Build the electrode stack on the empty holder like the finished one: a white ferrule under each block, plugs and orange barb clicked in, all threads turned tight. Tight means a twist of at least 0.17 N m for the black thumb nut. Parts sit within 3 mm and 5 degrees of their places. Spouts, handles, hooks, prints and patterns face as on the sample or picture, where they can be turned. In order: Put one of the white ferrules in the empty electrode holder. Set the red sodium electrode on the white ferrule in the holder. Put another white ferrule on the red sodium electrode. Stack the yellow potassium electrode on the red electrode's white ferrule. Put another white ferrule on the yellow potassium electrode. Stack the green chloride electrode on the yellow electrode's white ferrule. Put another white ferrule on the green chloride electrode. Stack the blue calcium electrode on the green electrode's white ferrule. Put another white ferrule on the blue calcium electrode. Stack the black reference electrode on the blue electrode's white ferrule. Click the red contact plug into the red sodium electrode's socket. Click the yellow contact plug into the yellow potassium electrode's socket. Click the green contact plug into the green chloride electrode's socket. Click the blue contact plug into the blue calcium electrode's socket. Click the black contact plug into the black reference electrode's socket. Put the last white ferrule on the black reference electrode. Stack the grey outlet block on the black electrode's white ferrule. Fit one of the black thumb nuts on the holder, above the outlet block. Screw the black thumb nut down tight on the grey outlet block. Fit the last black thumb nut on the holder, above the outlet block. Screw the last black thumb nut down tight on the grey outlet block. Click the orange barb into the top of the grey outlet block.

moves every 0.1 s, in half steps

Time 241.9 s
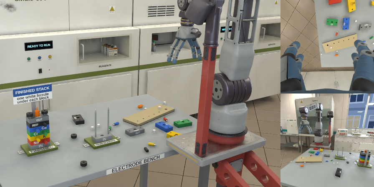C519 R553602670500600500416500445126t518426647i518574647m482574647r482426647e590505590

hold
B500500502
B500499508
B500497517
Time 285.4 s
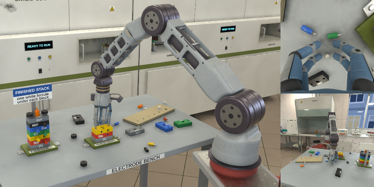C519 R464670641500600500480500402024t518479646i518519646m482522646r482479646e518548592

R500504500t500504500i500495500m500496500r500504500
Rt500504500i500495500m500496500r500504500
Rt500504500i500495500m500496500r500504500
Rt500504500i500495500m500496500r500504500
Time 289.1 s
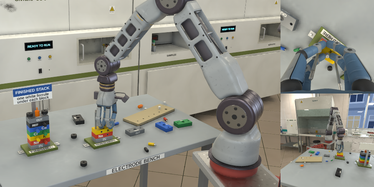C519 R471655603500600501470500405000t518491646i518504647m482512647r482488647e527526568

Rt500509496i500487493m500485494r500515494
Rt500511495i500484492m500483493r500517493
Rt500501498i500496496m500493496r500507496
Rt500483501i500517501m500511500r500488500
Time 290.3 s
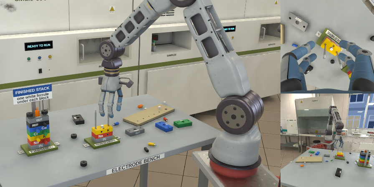C519 R477639606499600501466500406057t518463647i518537647m482537647r482463647e537520565

R587442551498548498500
R603470560500578500500
R614496565500596500500
R616514567500602498500
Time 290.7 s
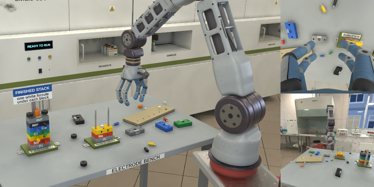C519 R498634619499600500420499440058t518463647i518537647m482537646r482463647e550515566

R614530567500604498500
R612540565500604498500
R612546565500604500500
R610550565500604500500
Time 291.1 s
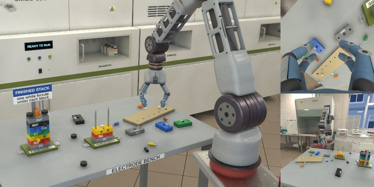C519 R522642633499600500401499512058t518463647i518537647m482537646r482463647e557515573

R608554563500604498500
R607558560500604498500
R605560560500602498500
R601562558500594498500
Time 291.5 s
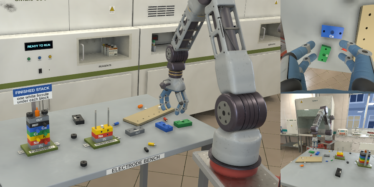C519 R544654646500600499435501576058t518463647i518537647m482537646r482463647e563520587

R581558547502566498500
R558550534502534500500
R531536518502512500500
R513524509
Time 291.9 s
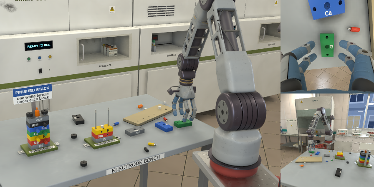C519 R554663652499600499455500589058t518463647i518537647m482537646r482463647e567526597

hold
hold
hold
hold
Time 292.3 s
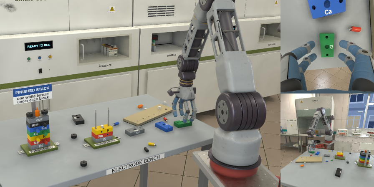C519 R554664653500600500455500589058t518463647i518537647m482537646r482463647e567527598

R500514498500500498500t500502500i500498500m500498500r500502500
R500528498t500505500i500495500m500495500r500505500
R500530498t500505500
R500522500t500505500i500495500m500495500r500505500
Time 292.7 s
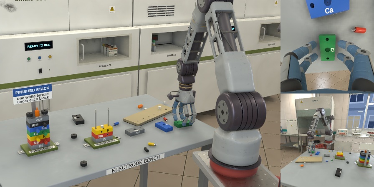C519 R554669652501600500455500589049t518468647i518533647m482533647r482467647e566529601

R500518500t500505500i500495500m500495500r500505500
R500512500t500505500i500494500m500495500r500506500
Rt500506500i500494500m500495500r500506500
Rt500506500i500494500m500495500r500506500
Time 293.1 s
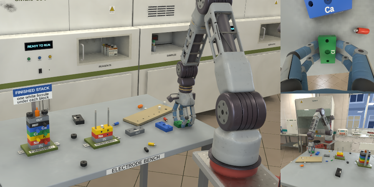C519 R554671652501600500455500589038t518474647i518527647m482528647r482473647e566530602

R500500500t500501500i500499500m500495500r500506500
Rt500504499i500494499m500495499r500505499
Rt500511496i500483495m500485496r500515495
Rt500518493i500473490m500475491r500524490
R498494500t500520493i500471489m500473490r500527489
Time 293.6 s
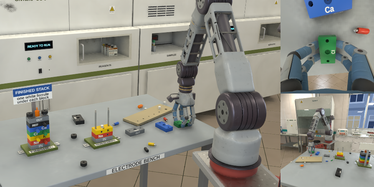C519 R554671652501600500455500589035t518476646i518526647m482526647r482476646e566530602

R494486498500498500500i500472489r500526490
R477470487500488500500r500525490
R455458475500474500500m500473490
R430450464500442500500
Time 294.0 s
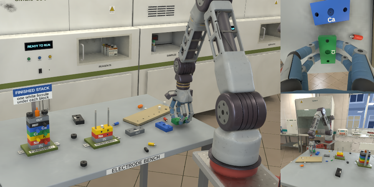C519 R550666649501600500447500585034t518476646i518526647m482526646r482476646e564527597

R415448455500410500500
R409448450500394500500
R409450452500390500500
R409450452498388500500
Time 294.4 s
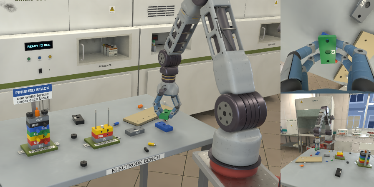C519 R531655640501600501404500529034t518476646i518526647m482526646r482476646e557520585

R409450452498388500500
R409450452500390500500
R409452452500390500500
R409452452500388502500
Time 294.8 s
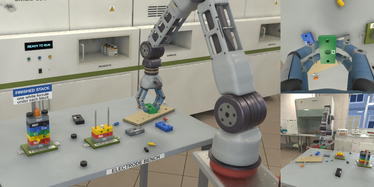C519 R515646631501600501408501460034t518476646i518526647m482526646r482476646e553517575

R409452452498388502500
R409450450498390500500
R407452450500390500500
R407452450500388500500
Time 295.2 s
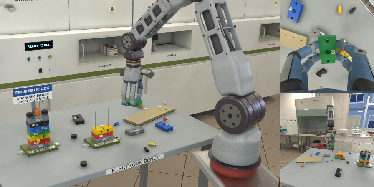C519 R493634619500600501476501403034t518476646i518526647m482526646r482476646e548516567

R407456450500390500500
R401464448498400502500
R401478448498414502500
R422500459500446500500
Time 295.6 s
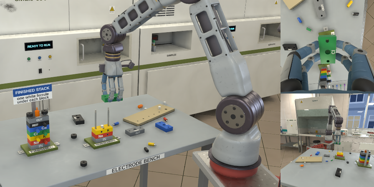C519 R473627608499600500546500411034t518476646i518526647m482526646r482476646e541517563

R450520473500478500500
R475528486
R490524495
R500514500500500502500
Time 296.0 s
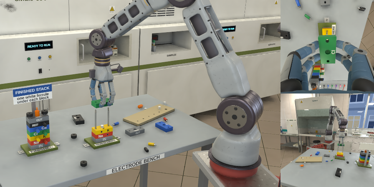C519 R466631604500600500555500416034t518476646i518526647m482526646r482476646e535520563

hold
hold
R500498500
R500500500
R500504502498502498500
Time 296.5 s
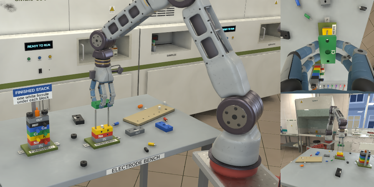C519 R466632604499600500555501417034t518476646i518526647m482526646r482476646e535520563

R500510504496504496500
R500512504
R500512500
R500512500
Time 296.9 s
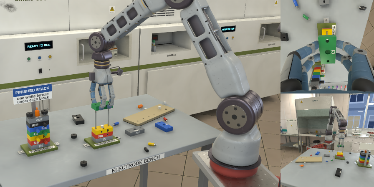C519 R466634605501600498554498416034t518476646i518526647m482526646r482476646e533522565

R500514500
R500524500
R500534500
R500546500
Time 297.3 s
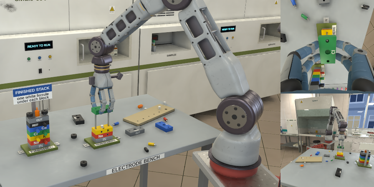C519 R466639605501600498554498416034t518476646i518526647m482526646r482476646e531523566

R500550500
R500550500
R500544500
R500536500
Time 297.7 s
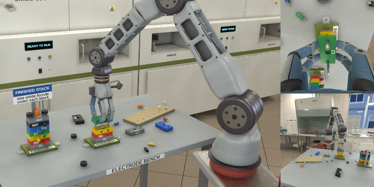C519 R466649605501600498554498416034t518476646i518526647m482526646r482476646e527527569

R500530500
R500522500
R500514500
R502508500
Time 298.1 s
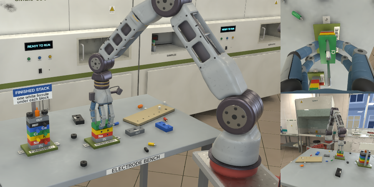C519 R466654605501600498554498416034t518476646i518526647m482526646r482476646e525529570

hold
R500500500
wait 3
Rt500509498i500485496m500486496r500513497
Rt500499500i500499500m500499500r500501500
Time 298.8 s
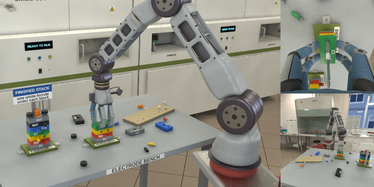C519 R466655605501600498554498416034t518476646i518526647m482526646r482476646e524529570

R500500500500502500500i500501500m500501500r500499500
hold
Rt500500499i500501500m500501500
Rt500499500r500499500
Rt500495500i500504500m500504500r500495500
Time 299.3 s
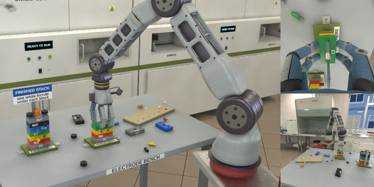C519 R466655605501600498553498415039t518473646i518529647m482529647r482474647e524529570

R500498500t500494500i500505499m500505499r500493499
R500488500t500496500i500503500m500504500r500495500
R502472502i500501500m500501500
R506448508
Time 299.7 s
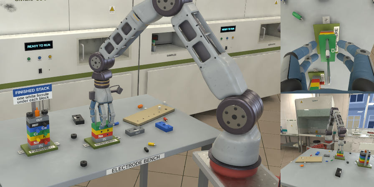C519 R466652605501600498553498415048t518468646i518532647m482533646r482468646e526528569

R513426519m500499500
R526414538
R541414559500502500500
R555428581500510498500
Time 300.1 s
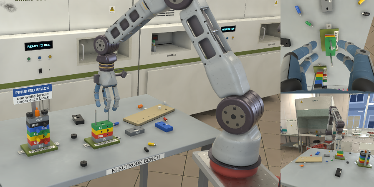C519 R471636612501600498552498415048t518468646i518532647m482532647r482468647e535522568

R566448598500516498500
R574472607500522500500
R576486609502524500500
R576500611502524498500
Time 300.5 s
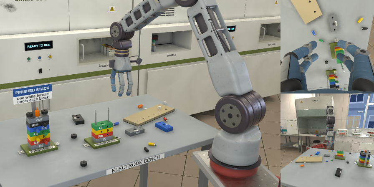C519 R486628634500600498539498408048t518468646i518532647m482532647r482468647e543521576

R576508611502524498500
R576516611500524500500
R576522609500524500500
R576526609502524500500
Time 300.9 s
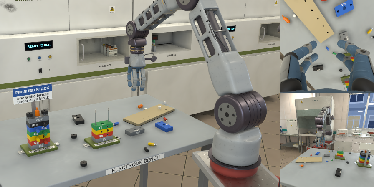C519 R501631657500600498523498403048t518468646i518532647m482532647r482468647e547526589

R576528609502524500500
R574532609502524498500
R574536607502524498500
R574536605502524500500
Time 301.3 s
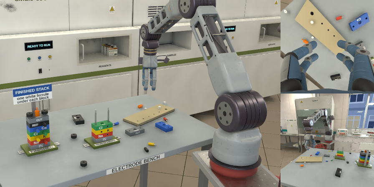C519 R517637680501600499505499400048t518468646i518532647m482532647r482468647e551535603

R574538605502524500500
R572542604502524500500
R570548602502524500500
R568556598502522500500
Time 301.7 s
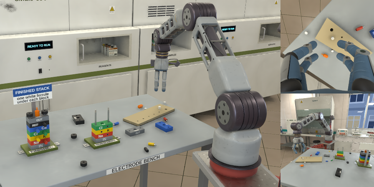C519 R532646702500600499488499401048t518468646i518532647m482532647r482468647e557550619

R563564592502518500500
R550570571
R533568548502504500500
R517552525
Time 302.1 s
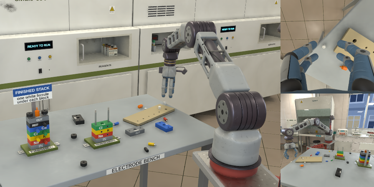C519 R542660718500600499479499402048t518468646i518532647m482532647r482468647e561568631

R507534510
R502516502
hold
hold
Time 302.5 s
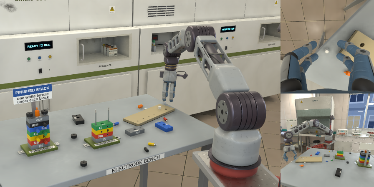C519 R543664719500600500479500402048t518468646i518532647m482532647r482468647e561572632

hold
R498506500t500503500i500496500m500497500r500504500
R498514502500500498500t500505500i500495500m500495500r500505500
R498518502i500495500m500495500r500505500
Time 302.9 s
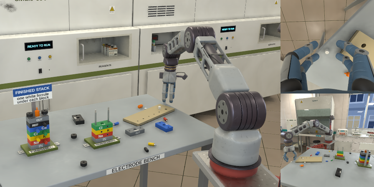C519 R543666720501600500479500402041t518472646i518529647m482529647r482471647e561572633

R498514502t500505500i500494500m500495500r500505500
R500512500t500505500i500494500m500495500r500505500
R500512500i500495500m500495500r500505500
R500512500t500504500i500494500m500495500r500505500
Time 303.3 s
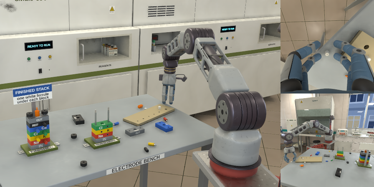C519 R542669720501600500479500402029t518477646i518522647m482523647r482477647e560574633

R500510500t500504500i500494500m500495500r500505500
R500508500t500504500i500494500m500495500r500505500
R500506500t500504500i500494500m500495500r500505500
R500504500t500504500i500494500m500495500r500505500
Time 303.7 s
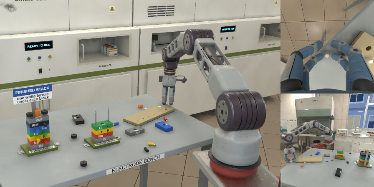C519 R542670720501600500479500402017t518482646i518515647m482518647r482483647e560575633

R500502500t500504500i500494500m500495500r500505500
Rt500504500i500494500m500495500r500505500
Rt500504500i500494500m500495500r500505500
Rt500504500i500494500m500495500r500505500
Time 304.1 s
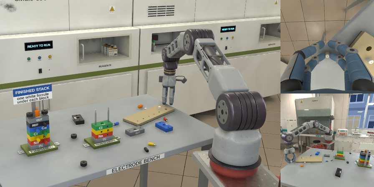C519 R542671720501600500479500402005t518487646i518508647m482513647r482487647e560575634

Rt500504501i500495500m500499500r500501500
Rt500504500m500500499r500500499
Rt500505500m500500499r500500499
Rt500502499i500497499m500497499r500503499
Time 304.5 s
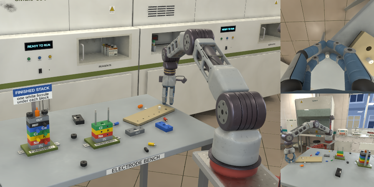C519 R542671720501600500479500402000t518492647i518506647m482513647r482487647e560575634

Rt500504498i500492496m500491497r500509497
R500494498t500503498i500493497m500492498r500508498
R496488494m500494498r500506498
R485476477r500506498
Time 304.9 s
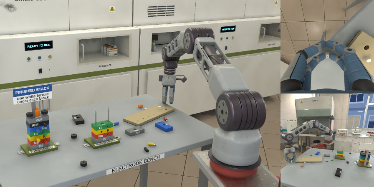C519 R542669719501600500479500402000t518492646i518504647m482512647r482488647e560574633

R471468456
R452460427500502500500
R438462404
R432460392500502500500
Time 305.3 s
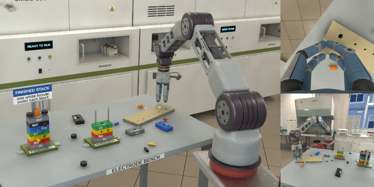C519 R532661702501600501478501402000t518492646i518504647m482512647r482488647e556558624

R430462390500502500500
R430462390498504500500t500503499i500495498
R430462390498504500500
R430462392t500502499
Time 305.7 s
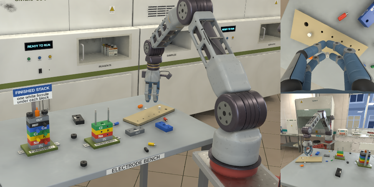C519 R517653678501600501476501403000t518491647i518504647m482512647r482488647e550541609

R428462392500502500500
R430462392498504500500
R430460390498504502500i500496498
R430462390
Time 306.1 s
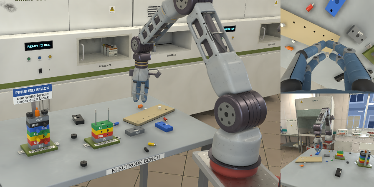C519 R505646658500600501474501404000t518491647i518504647m482512647r482488647e545530593

R430462390498502500500
R430464392498504500500
R428462392
R428462392498504500500
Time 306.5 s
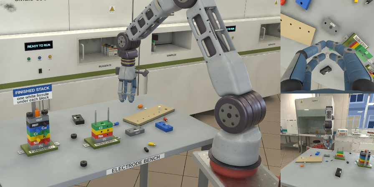C519 R488637632501600501471501404000t518491646i518504647m482512647r482488647e542522578

R430462390
R430464390500502500500
R432472394500502502500
R441496410
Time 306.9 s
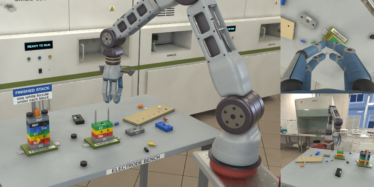C519 R474631609500600501470501405000t518491646i518504647m482512647r482488647e540518565

R458522435
R476554465498500500500
R493572488
R500564500
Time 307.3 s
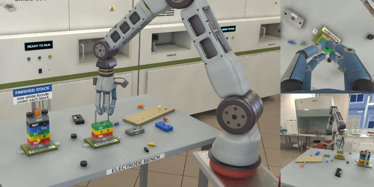C519 R470641603501600500469501405000t518491646i518504647m482512647r482488647e534521564

R500540502
R500518502
R500508500
hold
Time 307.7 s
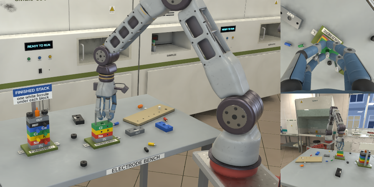C519 R470646603500600500470500405000t518491646i518504647m482512647r482488647e531523566

R500500500
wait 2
R500512500
R498522502
R498524502
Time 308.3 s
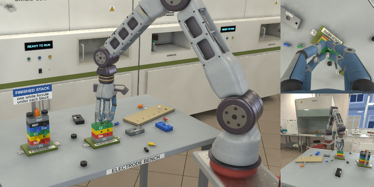C519 R470648603500600500470500405000t518491646i518504647m482512647r482488647e530524567

R500518500
Rt500502499i500497498
R500504500
hold
hold
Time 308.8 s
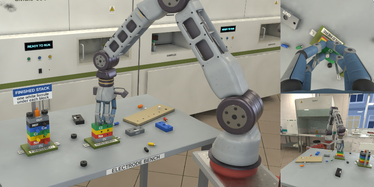C519 R470651603500600500470500405000t518491646i518504646m482512647r482488647e529525567

Rt500502499
Rt500499499i500500499m500497498r500503498
R500500500500502500500t500487501i500514501m500508500r500492500
Rt500475501i500529501m500520500r500479500
Rt500474500i500531500m500523500r500476500
R500494500i500522500
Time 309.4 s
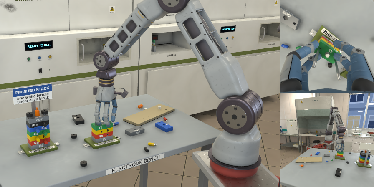C519 R470651603500600500469500405043t518469647i518527647m482528647r482472647e529525567

R502482500m500509500
R508460504t500499500i500504500
R517440511i500501500
R539432524500506500500i500499500
